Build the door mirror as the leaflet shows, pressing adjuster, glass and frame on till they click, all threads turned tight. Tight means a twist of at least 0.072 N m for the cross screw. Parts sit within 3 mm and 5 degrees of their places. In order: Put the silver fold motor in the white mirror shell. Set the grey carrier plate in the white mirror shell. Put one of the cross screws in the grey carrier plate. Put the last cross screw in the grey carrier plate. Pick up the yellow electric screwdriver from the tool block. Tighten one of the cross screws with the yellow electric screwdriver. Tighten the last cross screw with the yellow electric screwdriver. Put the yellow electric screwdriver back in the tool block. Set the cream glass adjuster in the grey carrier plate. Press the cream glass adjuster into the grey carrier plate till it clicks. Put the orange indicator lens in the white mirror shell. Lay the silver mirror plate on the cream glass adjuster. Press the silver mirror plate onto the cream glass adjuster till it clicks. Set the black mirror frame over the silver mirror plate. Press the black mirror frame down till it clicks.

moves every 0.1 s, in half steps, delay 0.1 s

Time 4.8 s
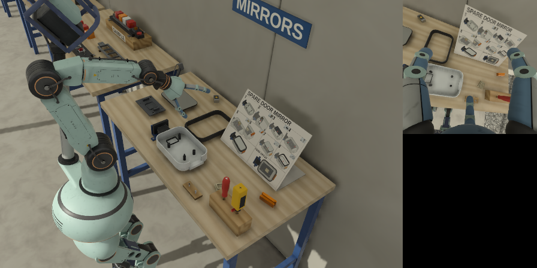C541 R493715555565567536542508409142t500418647i571541647m429541647e375659496

hold
B500501500
B501504500
B503508500
B504513500
B505517500
B506520500
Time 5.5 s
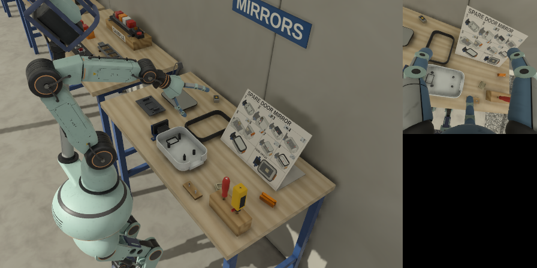C541 R492715558565567536542508410142t500418647i571541647m429541647e374659499

B508523500
B509527500
B509529500
B510532500
B511534500
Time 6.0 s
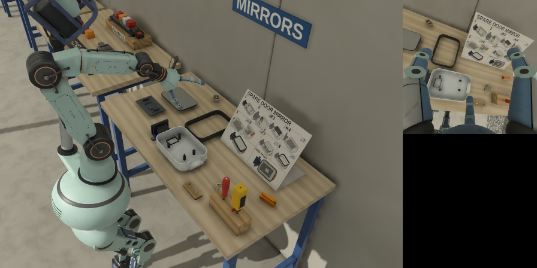C541 R487715572565567536542508410142t500418647i571541647m429541647e369659512

B512536500
B512537500
B512538500
B511537500
B511537500
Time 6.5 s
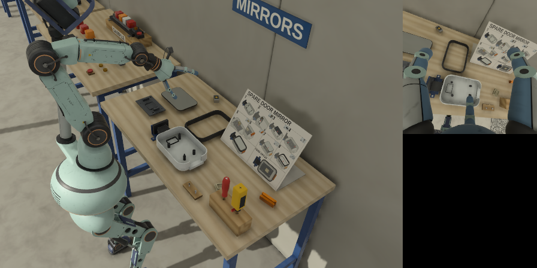C541 R480715592565567536542508409142t500418647i571541647m429541647e362659532

B512537501
B512536501
B511535500
B510533500
B510530500
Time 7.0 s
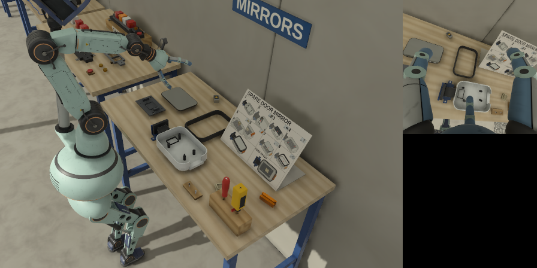C541 R473715611565567536542508410142t500418647i571541647m429541647e355659551

B509527500
B508524500
B506521500
B505518500
B504514500
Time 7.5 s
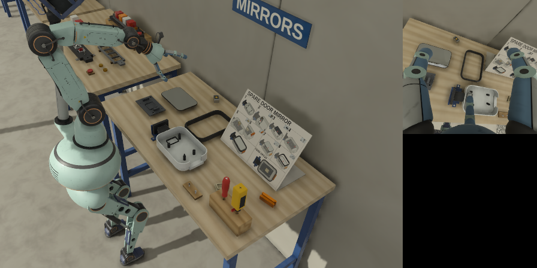C541 R467715626565567536542508410142t500418647i571541647m429541647e350659565

B504510500
B502506500
hold
hold
hold
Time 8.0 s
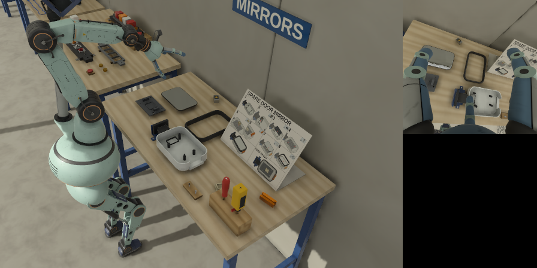C541 R466715631565567536542508410142t500418647i571541647m429541647e348659570

hold
hold
hold
hold
R509512509488488497500t500508500i493496500m507496500
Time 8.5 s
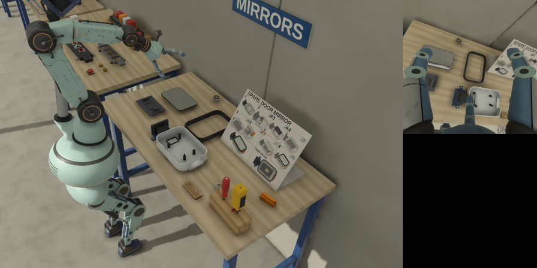C541 R465715630565567536542508410142t500418647i571541647m429541647e348659570

R522526519473474493500t500512500i490494500m510494500
R535538530461462489500t500511500i490494500m510494500
R540546537453452486500t500509499i491495499m509495499
R542552539451448486500t500506500i491495500m509495500
R542552539451446486500t500505500i490495500m510495500
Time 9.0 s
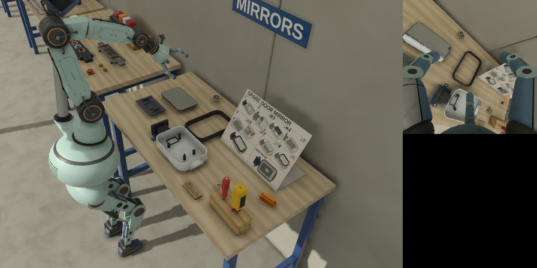C541 R473725637560573533568476430118t500432647i558533647m442533647e360656575

R542550537453446488500t500505500i490494500m510494500
R542550537453444488500t500507500i490494500m510494500
R542550539455442489500t500508500i490494500m510494500
R542550539457442489500t500508500i490494500m510494500
R542550539459440491500t500508500i490494500m510494500
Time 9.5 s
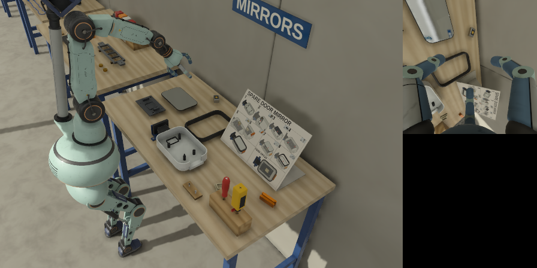C541 R484739648552580529585448490090t500442647i544525647m456525647e381655586

R542550537459440491500t500508500i490494500m510494500
R542552537461438491500t500509500i489494500m511494500
R542552539463436493500t500510500i495497500m505497500
R542550537464436494500t500512500i495497500m505497500
R542550537466436494500t500512500
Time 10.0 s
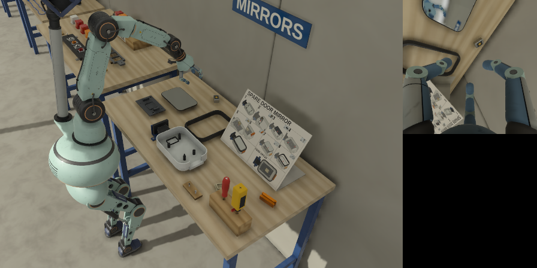C541 R495753658543587525567451556061t500455647i531518647m469518647e401660599

R542550537466434494500t500503499i493496498m507496498
R542552539466434494500t500515495i479488491m521488491
R542550539470434494500t500506499i494497498m506497498
R542550539470432494500t500516496i486492494m514492494
R542550537472432495500t500496503i512507505m488507505
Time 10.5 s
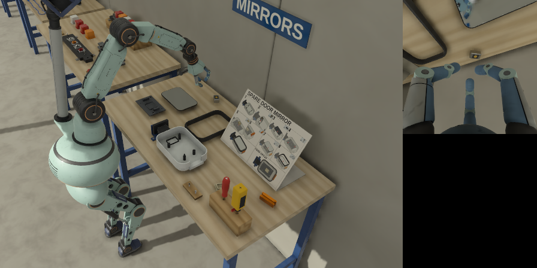C541 R507767669533592521515473595030t500471644i517510643m483510643e419671611

R544552539472430495500t500495502
R544552539472430495500
R542552539474430495500
R542554537476430497500i502501500m498501500
R542554537476430497500
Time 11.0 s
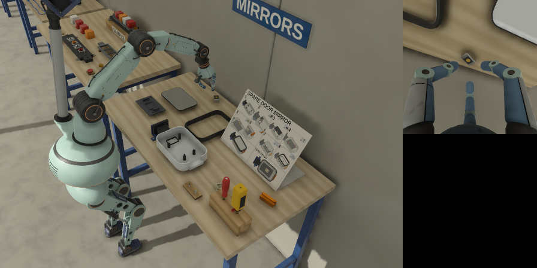C541 R518781680524596515451499587049t500467646i528516647m472516647e435689623

R540558537478432497500
R536556533482440498500
R525550523488458499500
R514540514494474499500
R507524507
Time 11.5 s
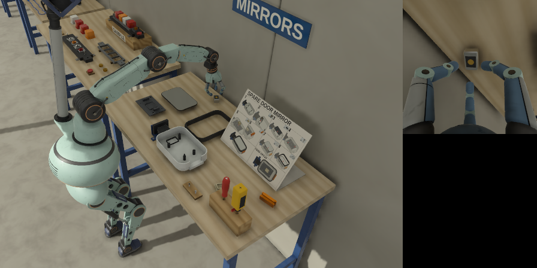C541 R527796688519598509414511550049t500467646i528516647m472516647e446714632

R502510502
R500502500500500498500
R500502500
hold
hold
hold
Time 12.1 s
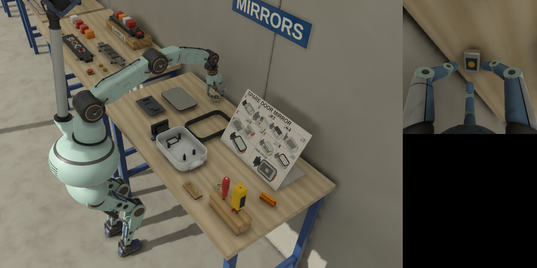C541 R527799688519598510413512547049t500467646i528516647m472516647e447718633

R500506500
R500514500
R500520500
R500522500500498500500
R500518500
R500512500
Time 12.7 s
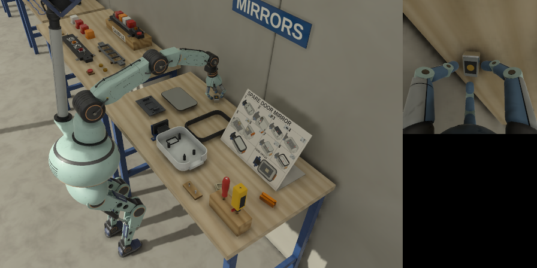C541 R527803688519598510412512547049t500467646i528516647m472516647e448719633

R500510500
R500508500
hold
hold
hold
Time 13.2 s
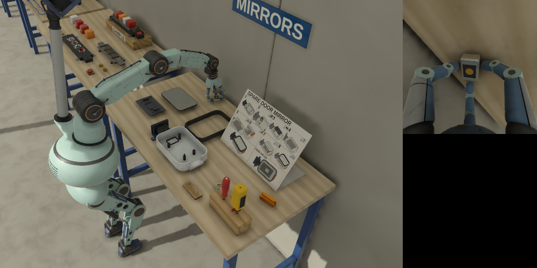C541 R527805688519598510412512546049t500467646i528516647m472516647e448720633

Rt500511500i490494500m510494500
hold
Rt500512500i489494500m511494500
Rt500501500i500500499m511494500
Rt500503499i496496498m503498499
Rt500507497i491493496m506496496
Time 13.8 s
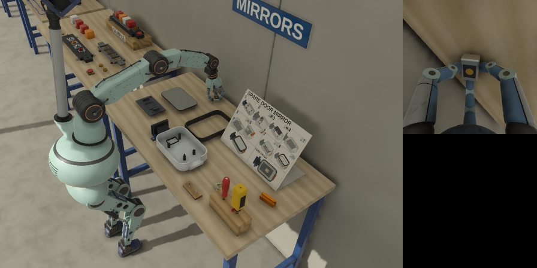C541 R527805688519598510412512546034t500474648i523514648m481511648e448720633

R500502500t500509497i489492496m505497496
Ri490493496
Rt500508497
hold
Ri491492496m506497497
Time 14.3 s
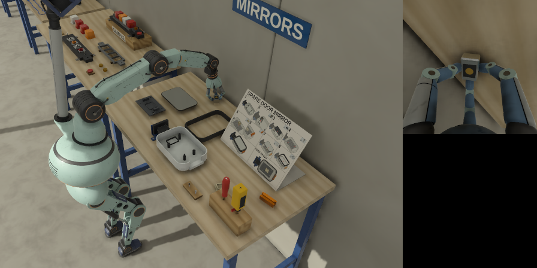C541 R527805688519598510412512546031t500475647i521514647m482510646e448720633

hold
Rt500508497i491491496m507497497
R500494500500502500500
R500482498
R493470489504514500500t500509497i490490495
R483464472510532501500
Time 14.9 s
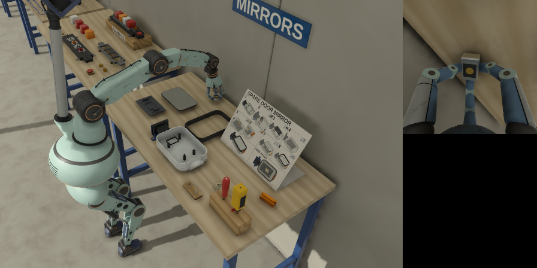C541 R527803688519598509413512548031t500476647i522513647m482511646e448720633

R471462454514550500500t500509496i489490494m507496496
R465466441518564500500t500510496i488489494m508495496
R461468435520572500500
R460474433522574503500i489489494m507496497
R457478434524574505500
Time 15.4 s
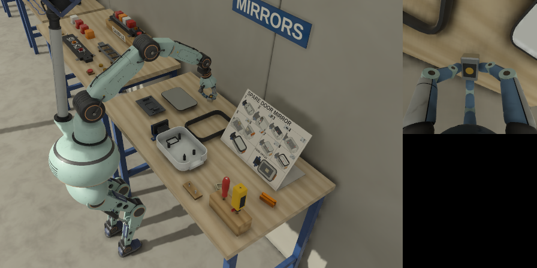C541 R519794674525596514452500588031t500476647i522513647m483510646e440696624

R458480432524574505500
R460480433523574507500
R460482433523574509500
R459484435523574509500
R459486435523574511500
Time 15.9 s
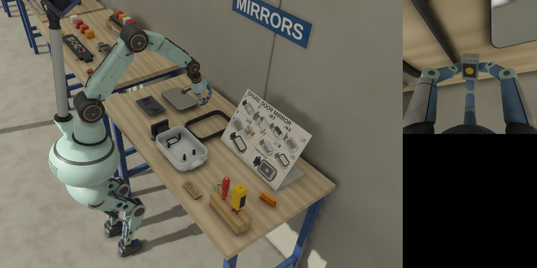C541 R508788655531594516520477595031t500476647i522513647m483510646e429679613

R460486433523574511500
R460488433523574511500
R459490435521574513500m506496497
R460490433520574515500
R459492435520574517500
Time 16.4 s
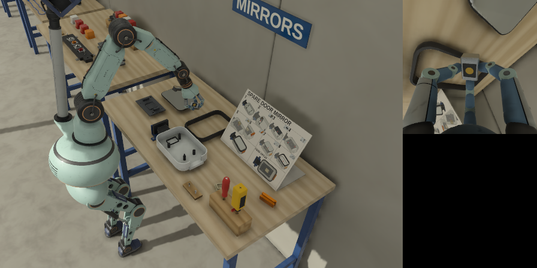C541 R497785637532594514578465552031t500476647i522513647m483510646e419669604

R461492435518574516500
R461492435518574518500t501510496m505496498
R461492437517572522500
R465492437515570524500
R465492437513568524500
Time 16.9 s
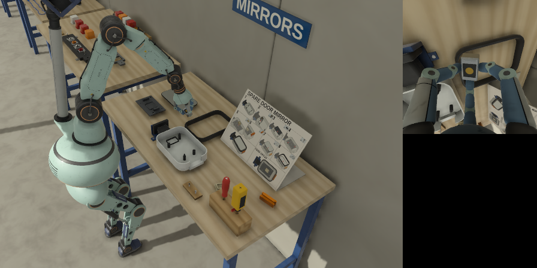C541 R486783619524596512596479483031t500475647i522513647m482510646e411663597

R467492442509566525500
R467492442509566529500
R468494444507566529500
R468496444502566531500t501510496m505497498
R468498444500564530500
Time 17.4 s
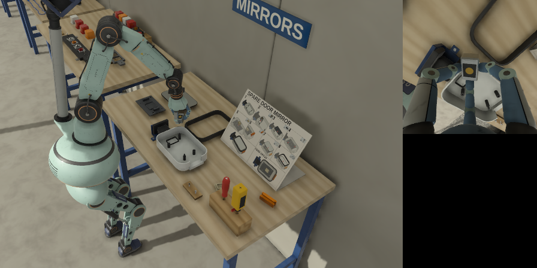C541 R477781602505599511568504427031t500475647i522513647m482510646e409661592

R470502446498562530500
R472512448494560530500
R474524451493556527500
R478536461493542521500
R486546478496524514500
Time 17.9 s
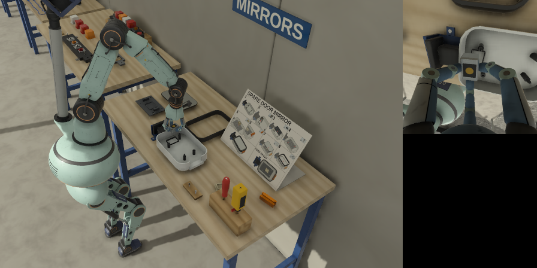C541 R468785588485598511516513402031t500475647i522513647m482510646e414663588

R495540491497510506500
R498524498
R500510502
R500504502
Rt501510496i489488493m504497498
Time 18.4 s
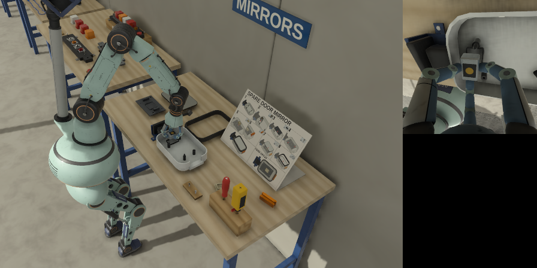C541 R467793586481598510508512401031t500475647i522513647m482510646e421667587

hold
R500500500
hold
hold
R500502498500500498500
R500504498500500496500
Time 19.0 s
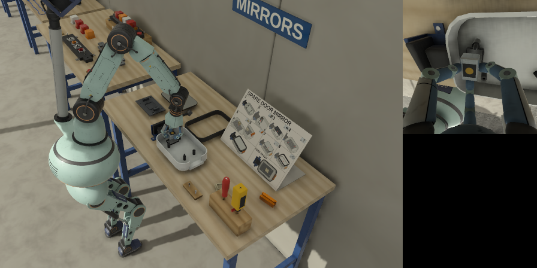C541 R467793586482598510509512401031t500475647i522513647m482510646e422667587

R498504498500500496500
R498506498499498494500
R500508498499498492500
R500508498501500494500
R500508498500500496500
